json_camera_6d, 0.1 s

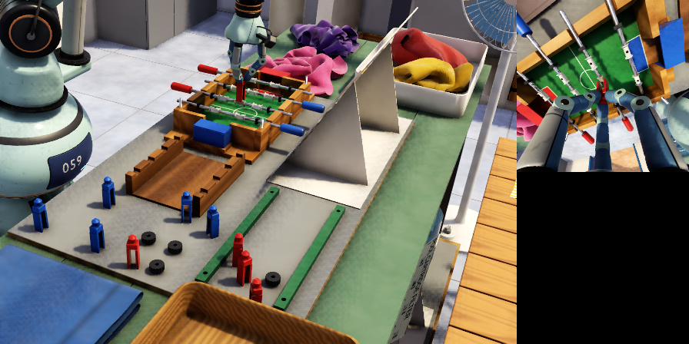R -39 -230 1503, -10 84 53, -99 -1 -17, 8, tips 0 -12 147, 11 6 146, -11 6 147. Base. Camera 726, 6 -85 -52
{"arm": {"position": [-0.039, -0.230, 1.503], "rotation": [0.139, 0.541, -0.829, -0.985, -0.007, -0.170], "gripper": 0.008, "thumb": [0.000, -0.012, 0.147], "index": [0.011, 0.006, 0.146], "middle": [-0.011, 0.006, 0.147]}, "base": [0.000, 0.000, 0.000]}

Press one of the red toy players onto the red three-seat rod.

{"arm": {"position": [-0.040, -0.219, 1.510], "rotation": [0.139, 0.541, -0.829, -0.985, -0.008, -0.170], "gripper": 0.000, "thumb": [0.000, -0.002, 0.142], "index": [0.000, -0.001, 0.140], "middle": [0.003, -0.001, 0.139]}, "base": [0.000, 0.000, 0.000]}
